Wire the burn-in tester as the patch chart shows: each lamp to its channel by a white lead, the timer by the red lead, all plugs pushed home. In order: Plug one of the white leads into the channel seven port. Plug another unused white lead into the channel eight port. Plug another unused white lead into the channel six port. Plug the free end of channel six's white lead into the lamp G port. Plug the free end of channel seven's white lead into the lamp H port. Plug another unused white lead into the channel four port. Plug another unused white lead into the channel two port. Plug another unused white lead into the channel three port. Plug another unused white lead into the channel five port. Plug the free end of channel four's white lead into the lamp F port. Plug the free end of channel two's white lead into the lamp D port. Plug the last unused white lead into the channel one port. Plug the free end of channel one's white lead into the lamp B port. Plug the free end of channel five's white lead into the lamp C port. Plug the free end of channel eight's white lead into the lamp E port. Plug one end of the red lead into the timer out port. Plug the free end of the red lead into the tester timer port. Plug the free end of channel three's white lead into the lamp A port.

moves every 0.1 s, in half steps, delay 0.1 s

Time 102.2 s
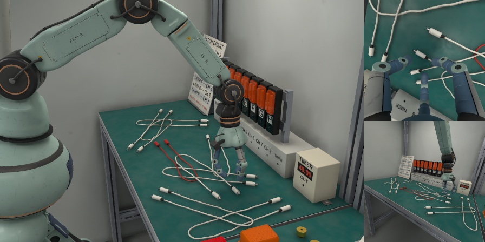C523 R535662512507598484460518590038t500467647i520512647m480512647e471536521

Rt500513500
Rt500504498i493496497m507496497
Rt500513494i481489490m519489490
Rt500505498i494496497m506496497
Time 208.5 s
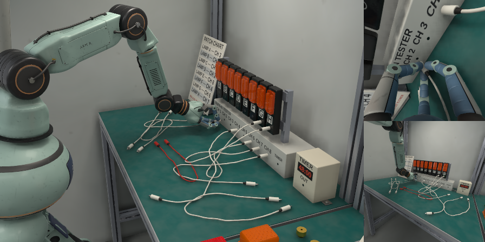C523 R533668623582552525451586485006t500489643i508504645m489506645e456557576

R511500505
R510500504
R511500505t500513493i468489476m533486474
R513500506
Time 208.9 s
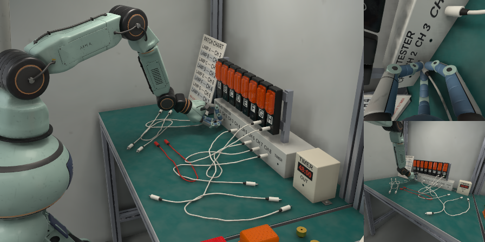C523 R535668623582552525451586485006t500489643i508505645m489506645e456558576

R517502506
R519502507
R522502507t499511494i469489476
R525502509t500515491i472482476m529482476
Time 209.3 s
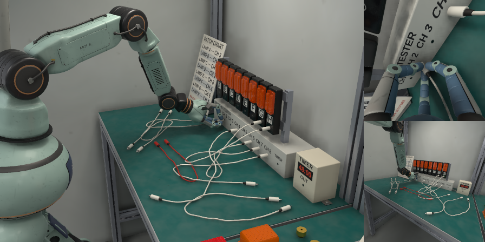C523 R536668624582552525450585485006t500490642i508506645m489507645e457559576

hold
hold
hold
R507504504
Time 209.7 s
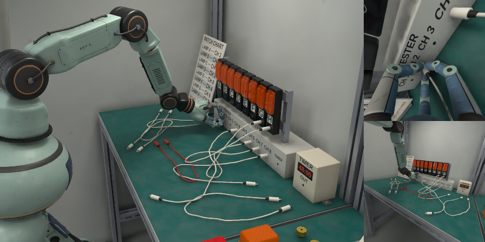C523 R537668624582552525451586485006t500490642i508506645m490508645e457559576

R499504502
R496504500
R494504499
Rt500517490i472485477m529484477
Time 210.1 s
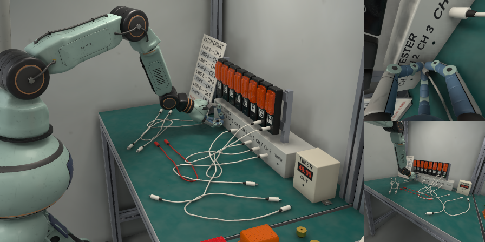C523 R537668624582552525451586485006t500489642i508504645m489506645e457559576

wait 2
Rt500509495i485492490m516492490
Rt500499500i500499500m500499500
Rt500498500i502501500m498501500
Rt500497500i503502500m497502500
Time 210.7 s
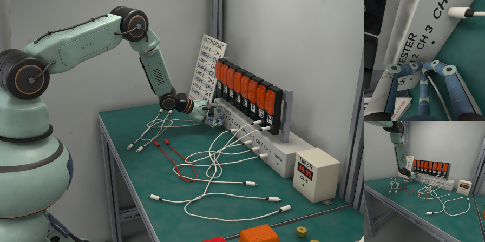C523 R536668624582551525451586485009t500486643i510504646m488506646e457559576

Rt500497500m497502500
Ri502502500m498502500
hold
hold
